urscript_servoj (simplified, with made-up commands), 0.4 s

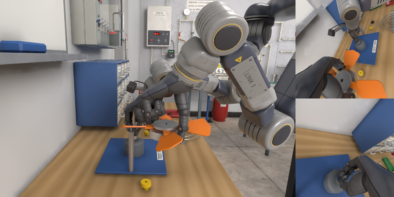R joints -46 46 23 58 -48 -87 69, 570 6 93, -2 6 -100, 71 -70 -6, 4, tips 16 39 123, 23 58 125, 6 57 124, -9 40 59, -21 40 53. L joints 5 35 24 99 24 -115 -57, 483 260 197, 0 0 -100, -71 70 0, 63, tips 16 -7 125, 24 -84 125, 7 -85 125, -10 -43 56, -22 -42 51. Torso joints 536. Base. Camera 522 693 359, 1 -98 -21, -100 -1 2
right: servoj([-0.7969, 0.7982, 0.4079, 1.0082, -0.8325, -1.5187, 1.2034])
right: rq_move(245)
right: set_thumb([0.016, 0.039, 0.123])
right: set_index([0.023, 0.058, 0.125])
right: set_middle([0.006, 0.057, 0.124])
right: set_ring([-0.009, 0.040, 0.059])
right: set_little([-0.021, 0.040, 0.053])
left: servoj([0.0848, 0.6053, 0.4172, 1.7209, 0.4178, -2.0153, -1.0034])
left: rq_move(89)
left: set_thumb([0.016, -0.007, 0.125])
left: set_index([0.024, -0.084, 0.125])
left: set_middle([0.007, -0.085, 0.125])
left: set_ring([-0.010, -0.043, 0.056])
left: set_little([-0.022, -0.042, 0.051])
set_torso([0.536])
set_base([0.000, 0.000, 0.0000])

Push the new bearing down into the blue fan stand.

right: servoj([-0.7879, 0.7982, 0.4086, 0.9973, -0.8316, -1.5078, 1.2030])
right: rq_move(226)
right: set_thumb([0.015, 0.035, 0.124])
right: set_index([0.023, 0.060, 0.126])
right: set_middle([0.006, 0.061, 0.125])
right: set_ring([-0.010, 0.041, 0.062])
right: set_little([-0.021, 0.039, 0.057])
left: servoj([0.0850, 0.6056, 0.4168, 1.7195, 0.4174, -2.0145, -1.0038])
left: rq_move(129)
left: set_thumb([0.018, -0.037, 0.120])
left: set_index([0.022, -0.071, 0.124])
left: set_middle([0.007, -0.070, 0.122])
left: set_ring([-0.010, -0.044, 0.056])
left: set_little([-0.021, -0.041, 0.051])
